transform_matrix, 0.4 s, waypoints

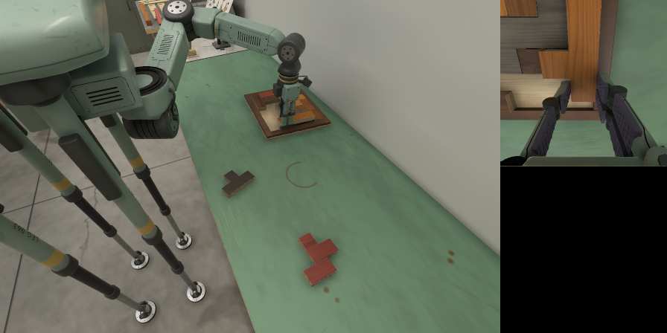R 660 53 61, 0 0 -100, -10 -100 0, 35. Base. Camera 270 -562 598, 24 62 -75, 92 -39 -2
matrix: 0.995 -0.095 -0.001 0.660 -0.095 -0.995 -0.003 0.053 -0.001 0.003 -1.000 0.061; gripper: 0.035
base: 0.000 0.000 0.000

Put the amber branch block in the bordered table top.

matrix: 0.995 -0.096 0.000 0.660 -0.096 -0.995 -0.002 0.053 0.000 0.002 -1.000 0.047; gripper: 0.000
